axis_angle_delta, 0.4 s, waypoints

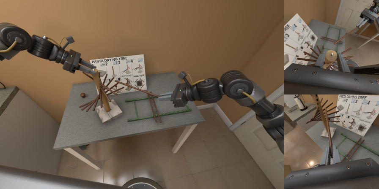R 509 -35 312, 23 77 -59, 95 -31 -3, 9. L 575 324 391, 27 -71 -65, -93 -36 0, 35. Base. Head 8 48. Camera 129 11 746, 66 9 -74, 14 -99 0

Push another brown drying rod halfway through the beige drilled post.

right position: 0.1 4.6 1.9; rotation: -0.14 -0.22 0.97 6.2; gripper: 0.0
left position: 0.0 0.0 0.1; rotation: -0.14 -0.98 -0.11 0.1; gripper: 0.0
base: 0.0 0.0 0.0
